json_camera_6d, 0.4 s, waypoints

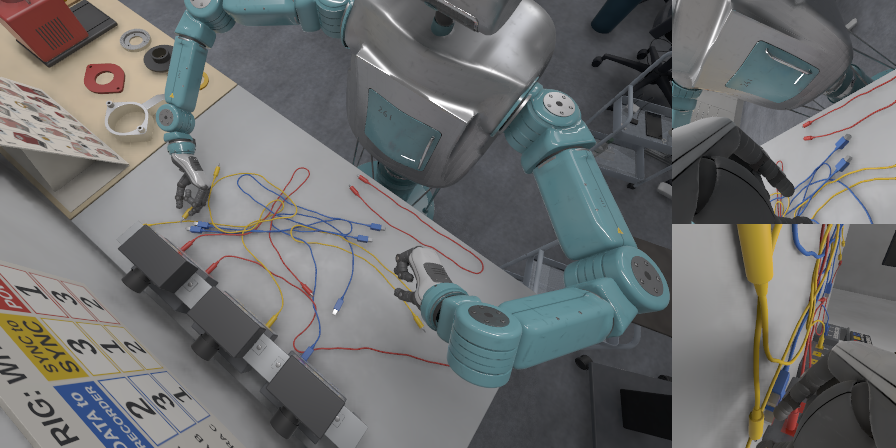R -396 -43 842, -45 86 22, 86 49 -16, 11, tips 15 28 124, 16 66 125, 6 43 74. L 113 100 563, -34 33 88, -5 93 -37, 12, tips 15 -28 124, 15 -66 126, 6 -43 74. Base. Camera 809, 4 -37 -93
{"right": {"position": [-0.396, -0.043, 0.842], "rotation": [0.245, -0.121, 0.962, 0.858, 0.488, -0.157], "gripper": 0.011, "thumb": [0.015, 0.028, 0.124], "index": [0.016, 0.066, 0.125], "middle": [0.006, 0.043, 0.074]}, "left": {"position": [0.113, 0.100, 0.563], "rotation": [0.937, 0.176, 0.301, -0.054, 0.927, -0.371], "gripper": 0.012, "thumb": [0.015, -0.028, 0.124], "index": [0.015, -0.066, 0.126], "middle": [0.006, -0.043, 0.074]}, "base": [0.000, 0.000, 0.000]}

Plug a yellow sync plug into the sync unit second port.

{"right": {"position": [-0.397, -0.035, 0.858], "rotation": [0.224, -0.133, 0.965, 0.880, 0.453, -0.142], "gripper": 0.011, "thumb": [0.015, 0.028, 0.124], "index": [0.016, 0.066, 0.125], "middle": [0.006, 0.043, 0.074]}, "left": {"position": [0.113, 0.100, 0.563], "rotation": [0.937, 0.176, 0.301, -0.054, 0.927, -0.371], "gripper": 0.012, "thumb": [0.016, -0.027, 0.124], "index": [0.015, -0.066, 0.125], "middle": [0.007, -0.044, 0.074]}, "base": [0.000, 0.000, 0.000]}
